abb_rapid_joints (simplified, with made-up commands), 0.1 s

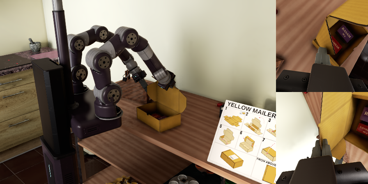R joints 0 -11 60 96 118 31 -32, 508 -86 244, 68 46 -57, -64 -1 -77, 6. L joints 8 4 64 73 58 40 -103, 489 124 158, 28 -52 -81, -78 -62 12, 0. Torso joints 767. Base. Camera -521 -1378 845, 49 79 -36, 84 -54 -3
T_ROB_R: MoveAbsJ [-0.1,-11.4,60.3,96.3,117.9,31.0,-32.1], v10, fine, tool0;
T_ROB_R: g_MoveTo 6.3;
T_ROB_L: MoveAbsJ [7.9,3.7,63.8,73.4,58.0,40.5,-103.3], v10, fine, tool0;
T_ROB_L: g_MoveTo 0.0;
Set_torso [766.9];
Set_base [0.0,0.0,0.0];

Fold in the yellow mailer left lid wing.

T_ROB_R: MoveAbsJ [-0.1,-11.1,60.2,96.3,117.7,31.1,-31.9], v20, fine, tool0;
T_ROB_R: g_MoveTo 0.0;
T_ROB_L: MoveAbsJ [7.9,3.7,63.8,73.5,57.8,40.4,-103.2], v10, fine, tool0;
Set_base [0.0,-0.2,0.0];
